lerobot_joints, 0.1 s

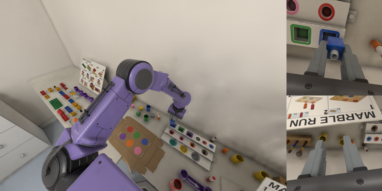R joints 170 -20 -29 112 48 -83 -22, 417 -339 319, 0 1 -100, -18 98 1, 33. L joints 129 -5 20 85 -3 -55 41, 545 93 93, 0 0 -100, 4 100 0, 28. Torso joints 714. Base. Head 35 42. Camera 119 47 657, 61 43 -67, 57 -82 0
{"right_j1.pos": 169.6, "right_j2.pos": -19.5, "right_j3.pos": -28.6, "right_j4.pos": 111.8, "right_j5.pos": 47.7, "right_j6.pos": -82.8, "right_j7.pos": -22.2, "right_grip.pos": 35, "left_j1.pos": 129.1, "left_j2.pos": -4.8, "left_j3.pos": 20.2, "left_j4.pos": 84.7, "left_j5.pos": -2.9, "left_j6.pos": -54.8, "left_j7.pos": 40.9, "left_grip.pos": 29, "t1.pos": 714.4, "forward.pos": 0.0, "left.pos": 0.0, "turn_left.pos": 0.0, "pan.pos": 34.9, "tilt.pos": 41.9}

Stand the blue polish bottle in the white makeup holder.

{"right_j1.pos": 169.6, "right_j2.pos": -19.5, "right_j3.pos": -28.5, "right_j4.pos": 111.9, "right_j5.pos": 47.8, "right_j6.pos": -82.9, "right_j7.pos": -22.2, "right_grip.pos": 35, "left_j1.pos": 128.0, "left_j2.pos": -6.1, "left_j3.pos": 20.5, "left_j4.pos": 83.2, "left_j5.pos": -2.5, "left_j6.pos": -54.5, "left_j7.pos": 41.8, "left_grip.pos": 1, "t1.pos": 714.5, "forward.pos": -0.1, "left.pos": 0.0, "turn_left.pos": 0.0, "pan.pos": 34.8, "tilt.pos": 42.0}
